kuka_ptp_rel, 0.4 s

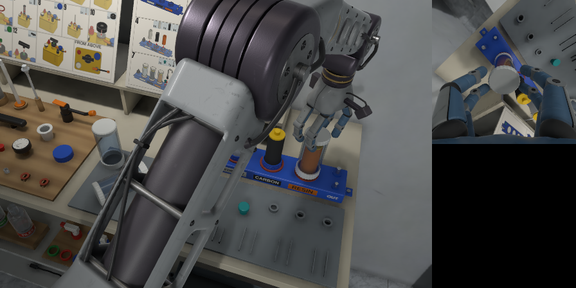R joints 17 43 74 1 63 -163, 929 -198 166, 0 1 -100, -82 58 1, 56, tips 18 -36 146, 18 36 147, -18 36 146, -18 -36 146. Torso joints 392. Camera 287 -162 748, 66 21 -72, 32 -95 2

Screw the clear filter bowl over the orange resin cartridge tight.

PTP_REL {A1 -0.08, A2 0.03, A3 -0.10, A4 -0.14, A5 0.15, A6 0.49}
GRIP(48.6)
SET_thumb({thumb_x 0.0, thumb_y 5.0, thumb_z 0.0})
SET_index({index_x 0.0, index_y -5.5, index_z 0.0})
SET_middle({middle_x 0.0, middle_y -4.9, middle_z 0.0})
SET_ring({ring_x 0.0, ring_y 4.9, ring_z 0.0})
